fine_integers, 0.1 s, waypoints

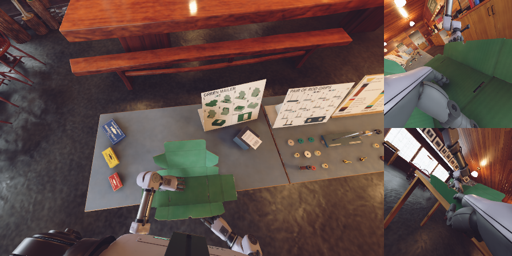R 8 -122 776, 26 44 -86, 44 74 51, 0, tips 31 83 87, 30 140 100, 5 41 64, -11 38 59, -27 36 54. L 154 116 808, -7 -12 -99, 0 99 -12, 96, tips 46 31 111, 26 -105 125, 5 -109 122, -16 -106 122, -40 -102 103. Base. Head 8 68. Camera 216 8 1693, 36 5 -93, 14 -99 0
830,-12155,77635,7757,27954,7703,0,3105,8318,8711,2991,14006,10001,500,4058,6351,-1123,3762,5888,-2680,3596,5435,15402,11576,80755,-43,-30696,1790,9600,4592,3092,11120,2587,-10498,12459,500,-10941,12245,-1610,-10623,12179,-3970,-10189,10303,0,0,0,1399,11940

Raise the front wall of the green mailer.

2407,-11824,79830,7495,27948,7513,0,3103,8308,8731,3101,15090,8504,500,4023,6437,-1129,3791,5903,-2711,3592,5429,14962,11355,79856,-18,-30650,1843,9600,4360,2985,11256,2575,-10517,12418,500,-10284,12669,-1619,-10621,12178,-4019,-10259,10284,4,-9,3,1374,11940
